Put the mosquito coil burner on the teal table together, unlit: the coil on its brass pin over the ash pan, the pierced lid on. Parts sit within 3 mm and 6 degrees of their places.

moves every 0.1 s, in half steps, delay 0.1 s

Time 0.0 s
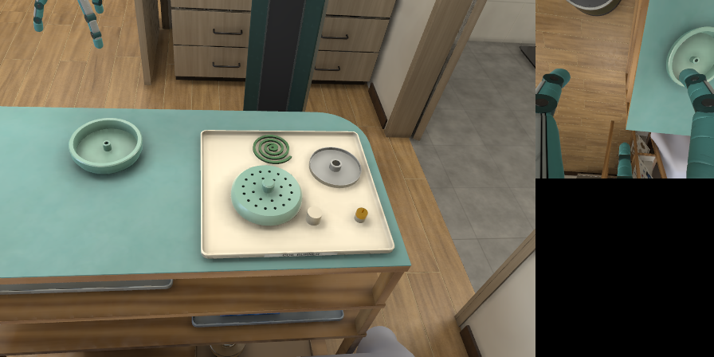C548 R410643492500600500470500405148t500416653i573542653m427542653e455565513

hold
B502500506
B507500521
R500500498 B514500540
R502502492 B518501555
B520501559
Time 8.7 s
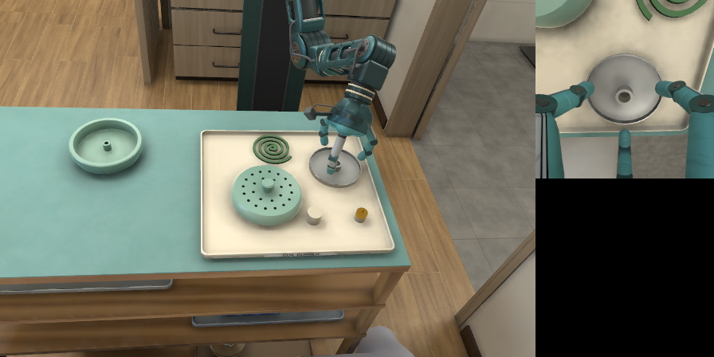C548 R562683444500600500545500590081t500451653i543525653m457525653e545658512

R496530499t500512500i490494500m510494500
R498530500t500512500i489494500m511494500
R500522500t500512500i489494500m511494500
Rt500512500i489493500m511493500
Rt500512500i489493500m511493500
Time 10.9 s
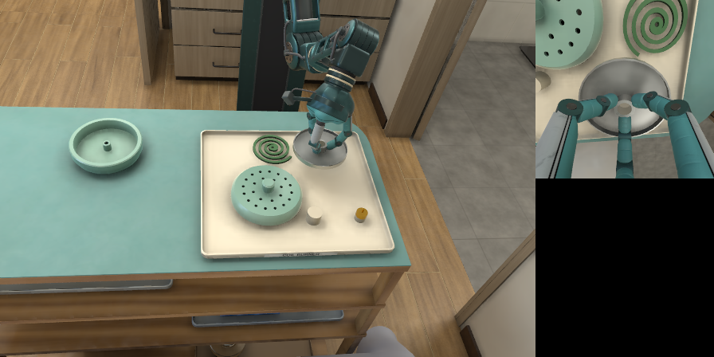C548 R544675444500600500554500584022t500481652i516509651m482510652e538658509

R385498501500520500500i489493494
R387500502500520500500
R387500502500520502500
R387500502500520502500
R385500501500520502500
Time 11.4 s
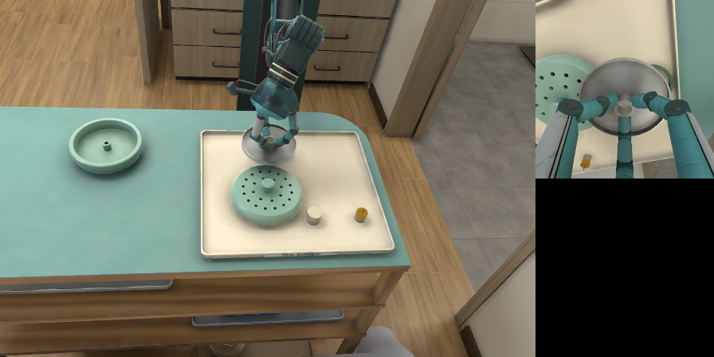C548 R515675444500600500568500573022t500481652i516509651m482510652e525658508

R387500502500520500500
R385500501500520500500
R385498501500520502500
R387498502500520502500
R387500502500520502500
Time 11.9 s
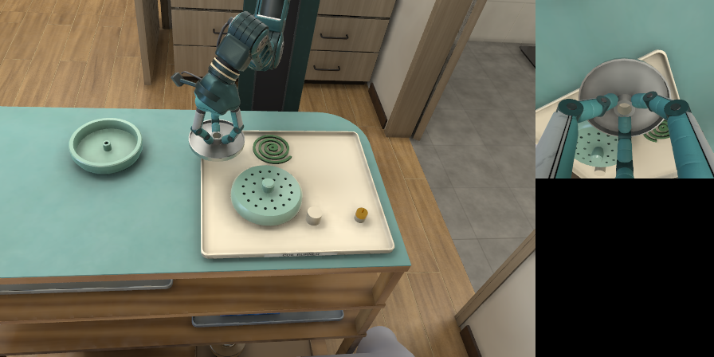C548 R485675445500600500580500560022t500481652i516509651m482510652e512656506

R387500502500520502500
R387500502500518502500
R387498502500518500500
R385498501500520500500
R385498501500520502500
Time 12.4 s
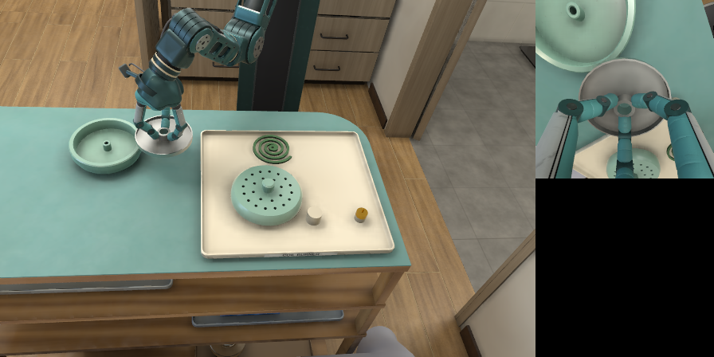C548 R456675445501600500589499546022t500481652i516509651m482510652e497648503

R388502502500520502500
R397504502500518502500
R417514503500514502500
R444522501500510502500
R473524500
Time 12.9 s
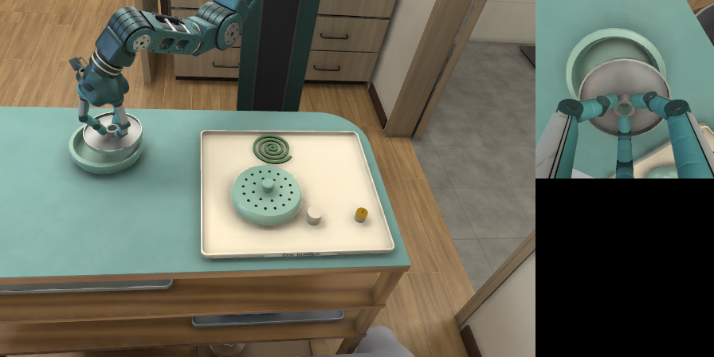C548 R432676445501600501595499532022t500481652i516509651m482510652e486640500

R490516498
R500510498t500508496i491494496m510493495
R502504500t500506497i493496497m508494496
Rm508494496
Rm508494496
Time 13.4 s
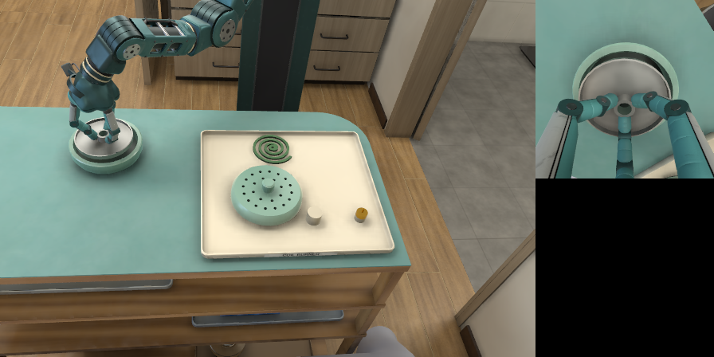C548 R428680445500600500595500530022t500481652i516509652m482510652e485639500

Rm508494496
R502502500
R504506501
R504510501
R502510500
R500510500
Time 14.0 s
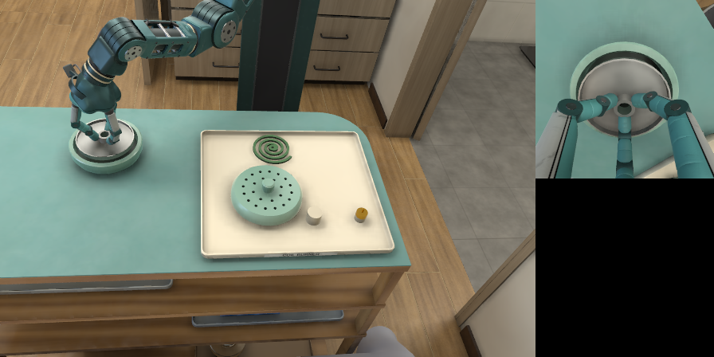C548 R429681446500600500595500530023t500481652i516509652m482510652e485640501

R500510500t500508496i491494495m509493495
R500510500t500509496i490494494m510493494
R500510500t500510496i489493494m512492494
R500512500i489493494m512492494
R500512500m512492494
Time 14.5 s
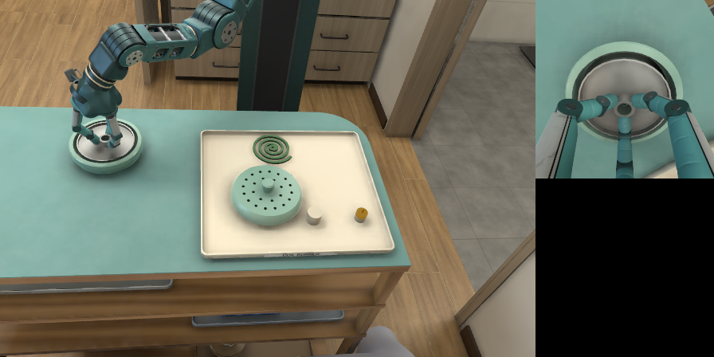C548 R429684446500600500595500530022t500481652i516509651m482510652e486640501

R500512500m512492494
R502510500m512492494
R502510500m512492494
R500508500m512492494
R500506500m512492494
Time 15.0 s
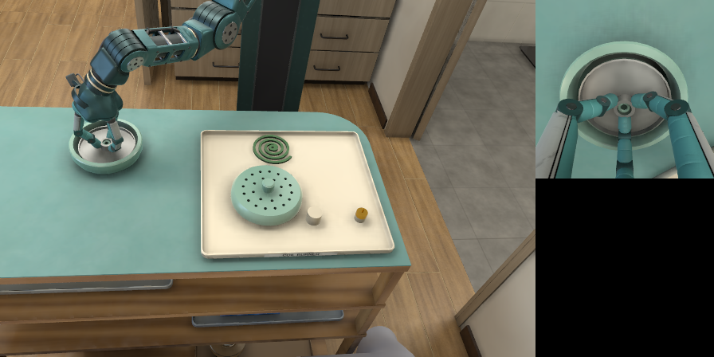C548 R429687446500600500595500530022t500481652i516509651m482510652e486641502

Rm512492494
Rm512491494
Rm512491494
Rt500507497i492495496m509494496
Rt500502499i497498499m503498499
R500498500t500499500i501500500m499500500
Rt500499500m499501500
Rt500498500i501501500m499501500
Rt500498500i502501500m498501500
Rt500494500i505503500m495503500
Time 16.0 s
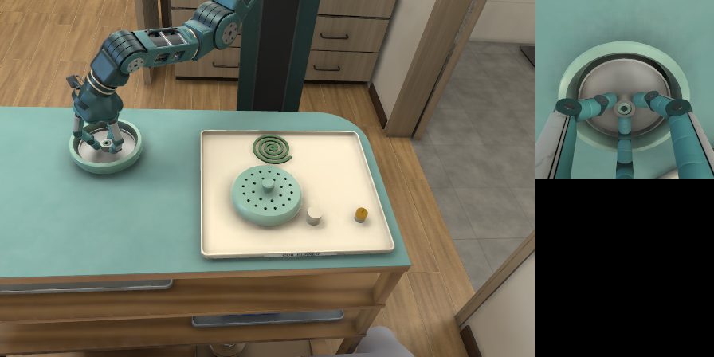C548 R429688446500600500595500530027t500478652i518511652m480511653e486641502

R500496500t500489500i510506500m491505500
R500492500t500484500i514508500m487508500
R500480500t500482500i517510501m485509500
R502466500t500485500i514508501m487508500
R509444498500498500500
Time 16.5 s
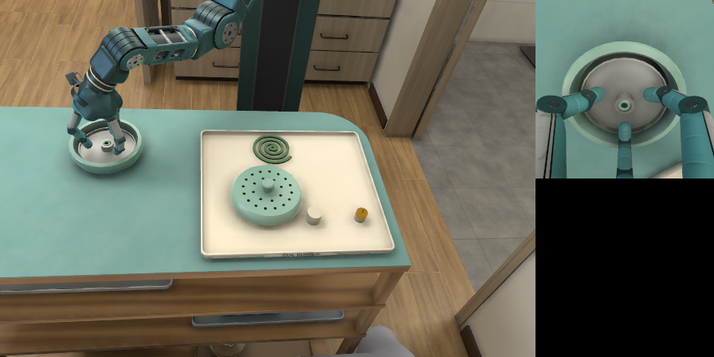C548 R429685446500600500595500530064t500459652i534520652m465520653e486641501

R522432493500496500500
R551442485500490500500i502501500
R579466478500484500500
R601488473500478500500
R610498471500478498500
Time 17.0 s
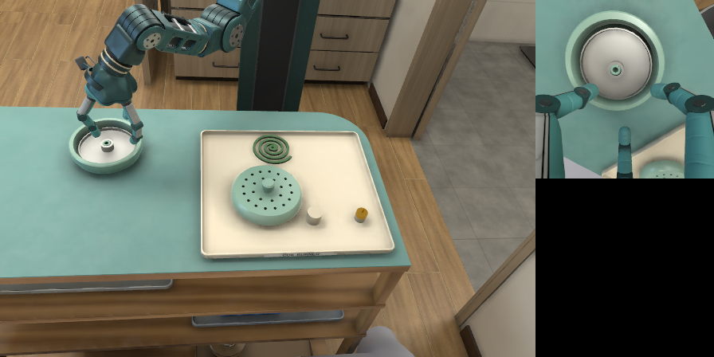C548 R441673442500600500592501538077t500453652i540523653m460523653e489641499

R612500469500476498500
R612500469500476500500
R612502471502476500500
R612500469502478499500
R612500469500476498500
